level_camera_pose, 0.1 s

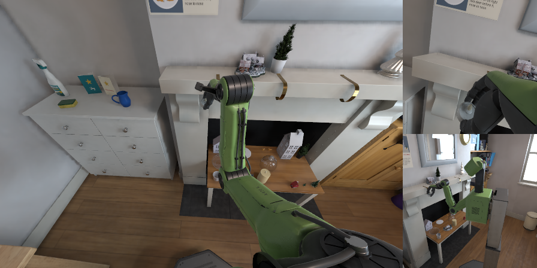R 19 303 483, -33 88 33, 16 -29 94, 30, tips 14 24 125, 24 69 125, 6 69 125, -10 43 56. Base. Head -14 45. Camera 1015, 0 70 71, 100 0 0
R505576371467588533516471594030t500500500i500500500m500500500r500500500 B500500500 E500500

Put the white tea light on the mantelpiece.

R499565375466589531511471595015t502515497i499492498m500495499 E500499
